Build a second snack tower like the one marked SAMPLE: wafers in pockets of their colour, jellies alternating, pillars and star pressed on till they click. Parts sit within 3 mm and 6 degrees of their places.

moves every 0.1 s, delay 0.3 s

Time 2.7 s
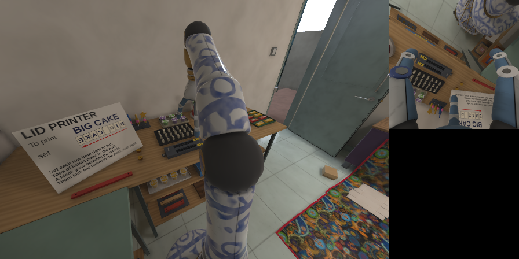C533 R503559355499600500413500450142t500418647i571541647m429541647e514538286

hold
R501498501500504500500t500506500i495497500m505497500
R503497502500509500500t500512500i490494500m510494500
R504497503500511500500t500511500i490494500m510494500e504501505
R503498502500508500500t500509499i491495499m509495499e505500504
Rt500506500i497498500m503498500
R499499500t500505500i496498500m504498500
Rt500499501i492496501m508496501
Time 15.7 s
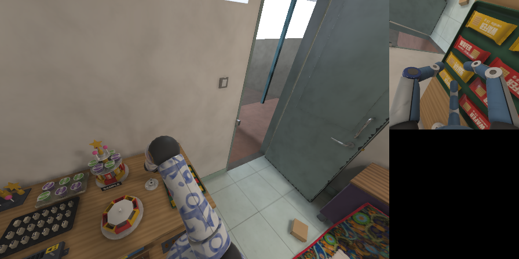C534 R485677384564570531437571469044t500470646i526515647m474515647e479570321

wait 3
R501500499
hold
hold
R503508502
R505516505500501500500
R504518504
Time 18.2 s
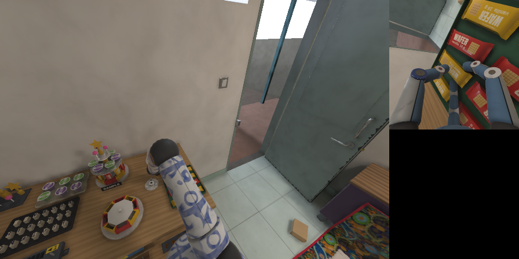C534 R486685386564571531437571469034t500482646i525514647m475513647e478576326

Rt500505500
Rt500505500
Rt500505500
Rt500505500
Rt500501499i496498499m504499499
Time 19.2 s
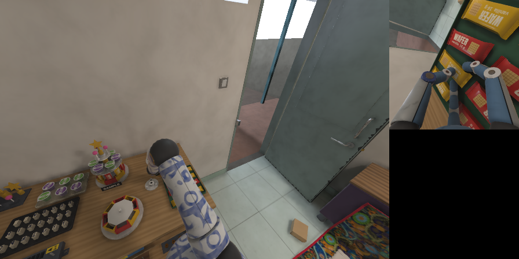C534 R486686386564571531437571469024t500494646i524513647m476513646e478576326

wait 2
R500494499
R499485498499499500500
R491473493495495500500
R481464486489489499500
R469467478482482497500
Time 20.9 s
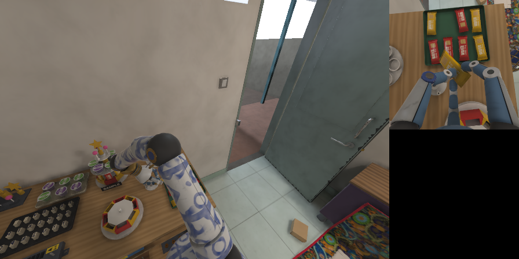C534 R447661361547585523499527404021t500496645i524511646m476512646e481563315

R455486469482468501500
R455486469483467502500
R455487469485467503500
R456488469486467503500
R458491471487468503500
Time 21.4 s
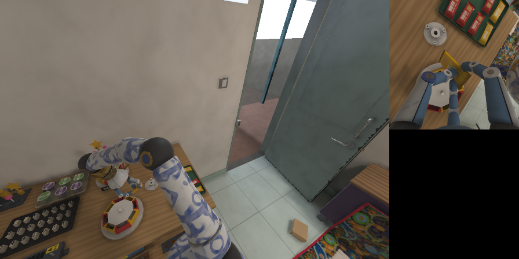C534 R421652345536592516555493417021t500496645i524511646m476512646e475567314

R469498479491476503500
R482505486495485502500
R492505493497493501500
R498502497499498501500
hold
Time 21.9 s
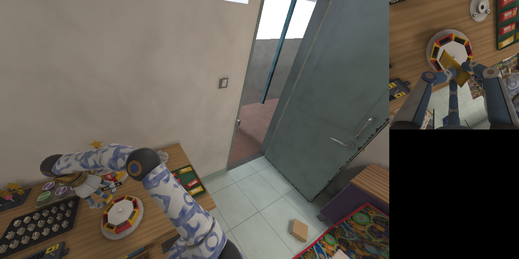C534 R398647330524597510591481463021t500496645i524511646m476512646e465575312

hold
hold
Re496512506
Re497517511
R502501499e497521516
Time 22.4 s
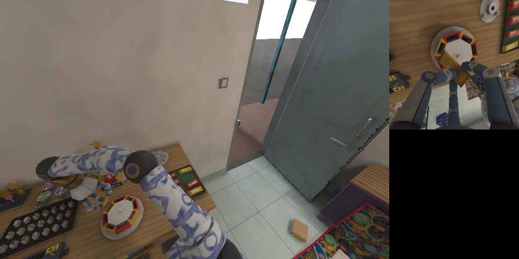C534 R396648329522597509593481470021t500496645i524511646m476512646e463576312

Re497524517
Re497526517
Re496527515
Re495527513
R502507501500500499500e494526510
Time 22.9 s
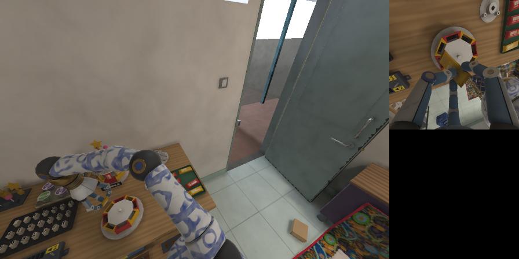C534 R396648328522597509593481469021t500496645i524511646m476512646e464581317

R503517504499501498500e492523506
R503524504499501498500e492521503
R502526502500500499500
R501521499
R500513499
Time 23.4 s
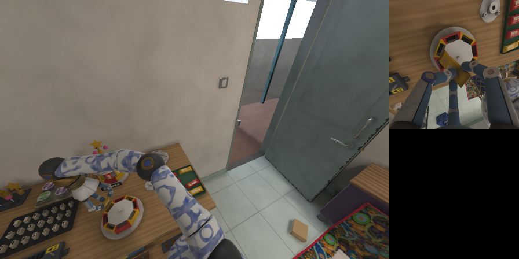C534 R396652330524597508593480469021t500496645i524511646m476512646e464591324

R499508498
R499506497
R499507501496500503500
R499512508489500506500
R501511510490500511500
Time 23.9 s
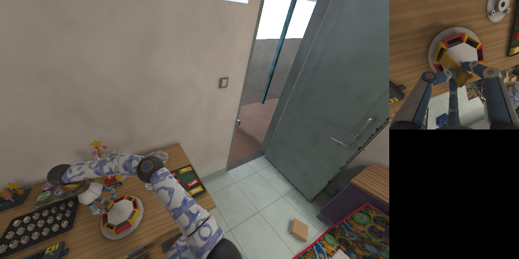C534 R396661330525596508593478469021t500496645i524511646m476512646e463596325

R503504504498500516500
R505498498503500518500e534493524
R504499498504500518500
R500497499502500511500
R494495500499500499500
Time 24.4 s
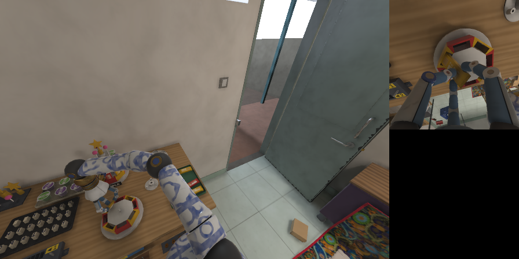C534 R395665333510599499595490471021t500497644i523511646m476512646e471596333

R489494501498500492500
R489494502498500490500
R490495502497500489500
R488499502497500488500
R484498502499499489500e447538458
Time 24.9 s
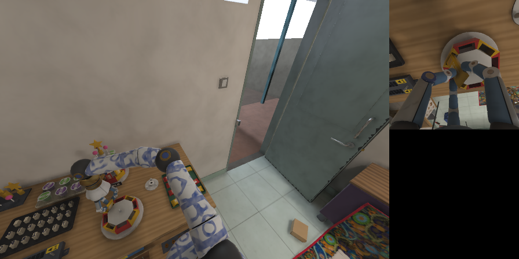C534 R393663334500600501596500471021t500497644i524510646m476511646e475595335

R493505500499499491500e456541464
R503517497499501494500e477530480
R505517498
R504514498
R503510498
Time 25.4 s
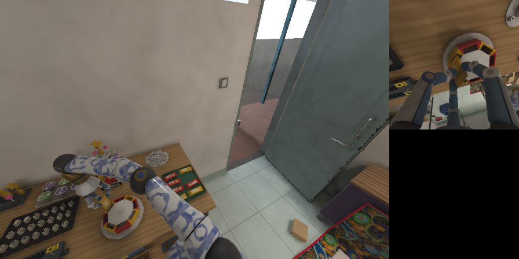C534 R386661335520598494594479472021t500497644i523510646m477511646e455607320

hold
hold
hold
hold
hold
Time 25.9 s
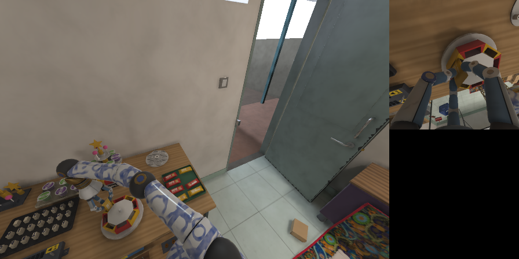C534 R387668335522597495593478472021t500497644i523510646m477511646e454611320

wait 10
R503501498
R502502498
R502502498
R503502498
R504502499
R503502498
hold
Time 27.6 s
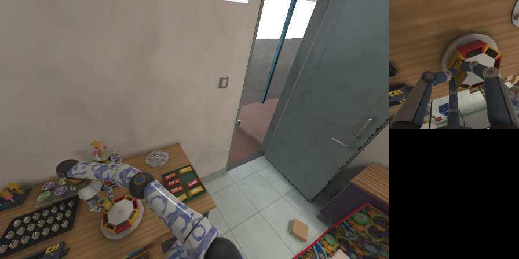C534 R386668335522597495593478472021t500497644i523510646m477511646e454612320

R503501498
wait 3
Rt500493501i496501499m504500499
Rt500482502i500503500m500502500
Rt500476502i502504500m498503500
Rt500481501i503504500m498503500
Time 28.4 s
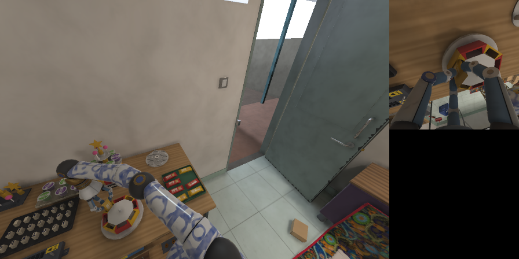C534 R386668335522597495593478472020t500497644i523510646m477512646e454612320

Rm498502500
hold
hold
hold
hold
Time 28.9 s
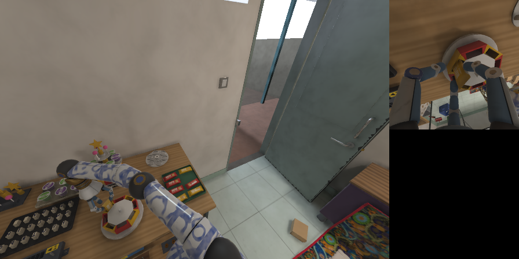C534 R386669335522598495593478472043t500471647i526515646m474515646e454612320

R502498497e492511491
Re490513490
R503501498
hold
hold
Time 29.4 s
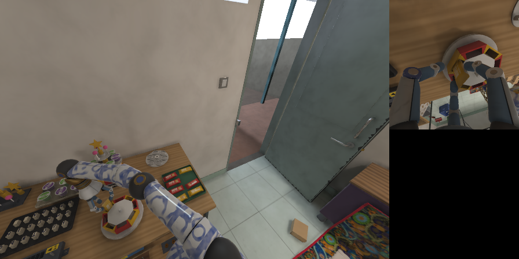C534 R386668335521598495593478472044t500470647i526515646m474515646e453613319

hold
R503500497501500500500
R502496496503501501500
R498490495506503502500
R495484494509505502500e495487488
R493480491513507503500e495480488
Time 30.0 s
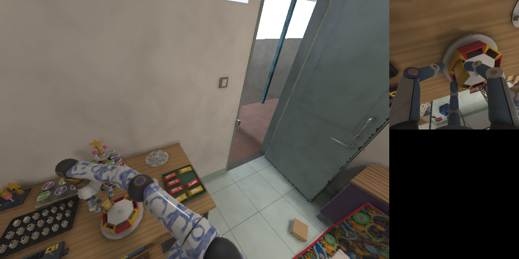C534 R386667335522598495593478471044t500470647i526515646m474515646e452614318

R493477490516510505500e497475490
R497477491518514505500e500472489
R504480494519517505500e502469489
R512484499520520505500e506467489
R524489506520525505500e509465490
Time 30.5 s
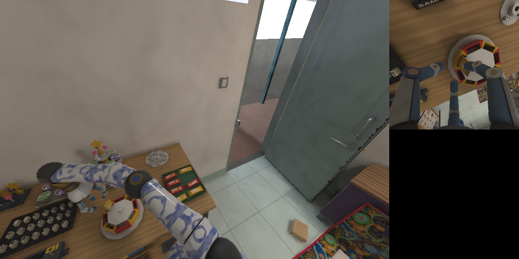C534 R381659333517598513590490457044t500470647i526515646m474515646e453604317

R536493515520530506500e513463490
R549495525520534507500e517462489
R562494532519539507500e519465489
R573492537518543508500e521467489
R579490537518544509500e522470489
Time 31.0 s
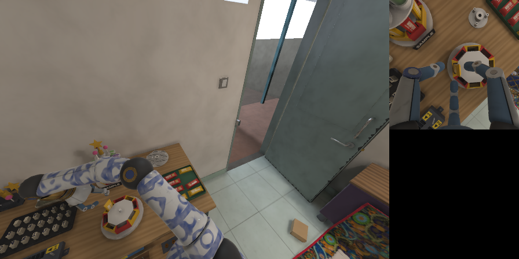C534 R390651336520589541563520425044t500470647i526515646m474515646e459582312

R583488534517545510500e523474490
R583487527516544511500e522478491
R578488520515541510500e520482492
R570489512513537509500e517487494
R558492507510532508500e514491496
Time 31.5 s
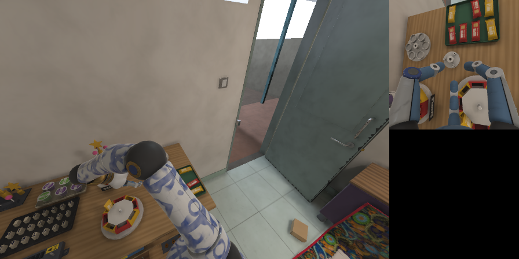C534 R430647356542579546489554417045t500470647i526515646m474515646e474559303

R544494503507525507500e509496499
R529497500505516504500e503499502
R514499499503508501500
R505500499
hold
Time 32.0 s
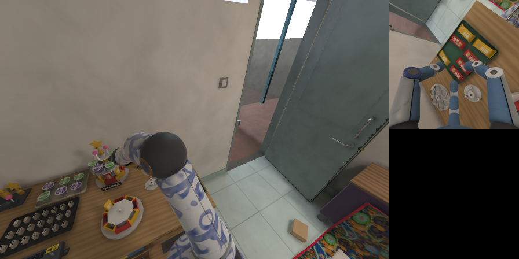C534 R465641362552579532435561455045t500470647i526515646m474515646e487549296

hold
hold
hold
R500518498
R501537498
R501544499
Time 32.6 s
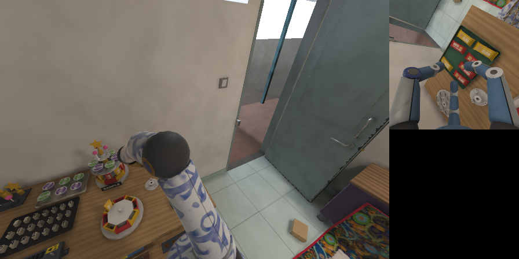C534 R469641362554579530431562462045t500470647i526515646m474515646e488548295

R501543499
R501543498
R501544498
R501543498
R501540498
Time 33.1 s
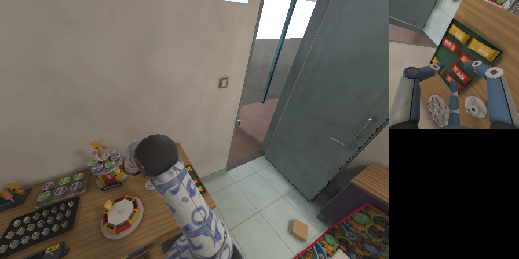C534 R468661362554578530432562462045t500470647i526515646m474515646e481554301

R501524498
R501508499
hold
hold
R500507499499500501500
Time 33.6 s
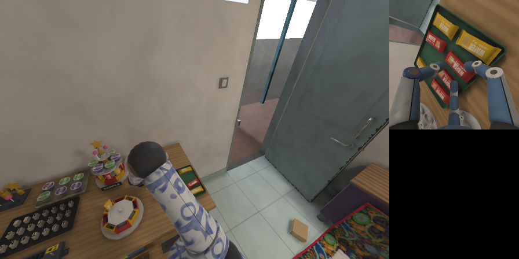C534 R469679362554578530432562462045t500470647i526515646m474515646e472564307

R501515498
R501517499
R501514498
R501508498
hold
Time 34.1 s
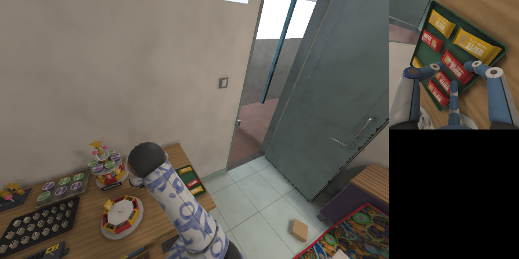C534 R469683362554579529431561461045t500470647i526515646m474515646e471566308

Rm501501500
Rt500503500i498499500m502500500
Rt500505500i496498500m504499500
Rt500505500m504499500
Rt500505500i496498500m504499500
Rt500505500i501501500m500502500
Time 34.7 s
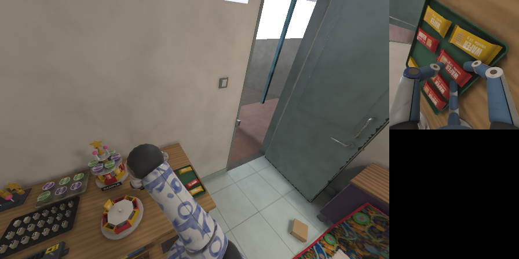C534 R468686362553579530431561461042t500472647i526514646m474513646e469568309

Rt500505500
Rt500505500
Rt500505500
Rt500505500
Rt500505500
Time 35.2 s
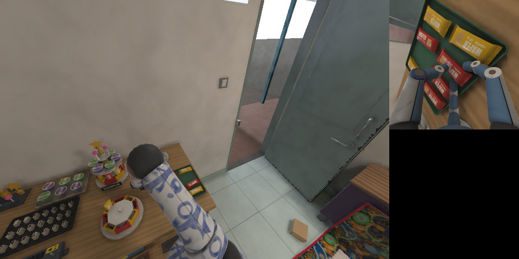C534 R468686362553579530431561461035t500480647i525514646m475513646e469568309

Rt500505500
Rt500505500
Rt500505500
Rt500505500
Rt500505500
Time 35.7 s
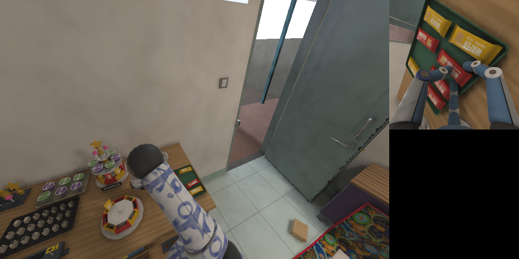C534 R468686362553579530431561461030t500488647i525514646m475513646e469568309

Rt500501499i498500500m502500500
Rt500502498i495498499m505498499
hold
Rt500502499i495498499m505498499
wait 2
R501493499
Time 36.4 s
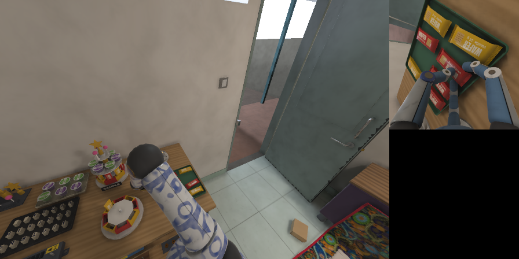C534 R468686362553579530431561461023t500495645i524513646m477512646e469568309

R499485499499499500500
R491473496494495501500
R482463494488490501500
R471466490481483502500m505499498
R462475487475478503500
R458481486473475505500
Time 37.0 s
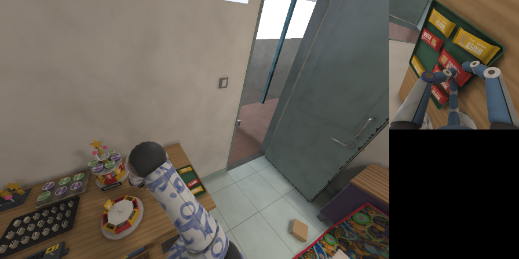C534 R467679361552581528432559457023t500496645i524512646m477512646e473564308

R458484485474474507500
R458486485475473508500
R458487486476472509500
R458487486478472511500
R458486485478472513500
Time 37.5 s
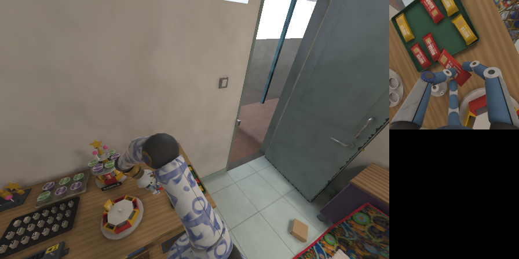C534 R447665354538592510456527414022t500496645i524512647m477512646e481560311

R459487485480472515500
R458488485481471516500
R458489485482471517500
R460492485484473518500
R471499489488480515500
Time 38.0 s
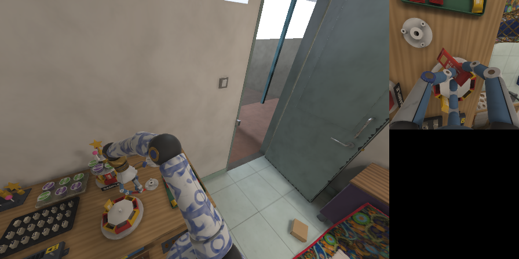C534 R423658346519597487506485401022t500496645i524512647m477512646e481567320

R482504492492487510500
R492505496496494506500
hold
R501501498
hold
